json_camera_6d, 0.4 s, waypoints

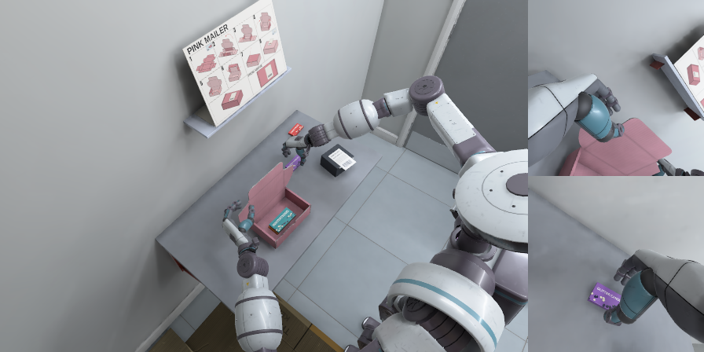R 153 -90 1680, 5 59 80, -75 -51 42, 72, tips 21 11 153, 30 104 154, 6 104 155. L -76 120 1286, 32 -66 68, 95 23 -23, 30, tips 21 -33 153, 30 -83 155, 6 -83 155. Base. Camera 2212, -5 -59 -81
{"right": {"position": [0.153, -0.090, 1.680], "rotation": [-0.655, 0.626, -0.423, -0.754, -0.507, 0.418], "gripper": 0.072, "thumb": [0.021, 0.011, 0.153], "index": [0.030, 0.104, 0.154], "middle": [0.006, 0.104, 0.155]}, "left": {"position": [-0.076, 0.120, 1.286], "rotation": [0.002, -0.714, -0.700, 0.947, 0.227, -0.228], "gripper": 0.030, "thumb": [0.021, -0.033, 0.153], "index": [0.030, -0.083, 0.155], "middle": [0.006, -0.083, 0.155]}, "base": [0.000, 0.000, 0.000]}

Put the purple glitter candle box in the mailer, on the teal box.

{"right": {"position": [0.155, -0.073, 1.704], "rotation": [-0.656, 0.626, -0.423, -0.754, -0.509, 0.415], "gripper": 0.070, "thumb": [0.021, 0.013, 0.153], "index": [0.030, 0.103, 0.154], "middle": [0.006, 0.103, 0.155]}, "left": {"position": [-0.076, 0.120, 1.286], "rotation": [0.002, -0.713, -0.701, 0.947, 0.227, -0.228], "gripper": 0.030, "thumb": [0.021, -0.033, 0.153], "index": [0.030, -0.083, 0.155], "middle": [0.006, -0.082, 0.155]}, "base": [0.000, 0.000, 0.000]}
